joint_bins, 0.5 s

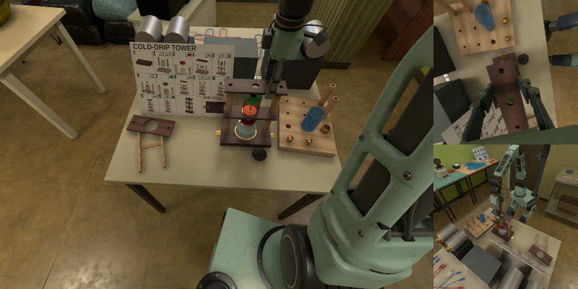R joints -13 17 6 100 -2 62 -85, 475 148 278, 1 0 -100, -97 -26 -1, 57. Torso joints 316. Base. Camera -16 156 696, 49 16 -86, 32 -95 0

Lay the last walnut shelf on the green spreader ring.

129 128 128 128 129 128 127 126 128 128 128 128
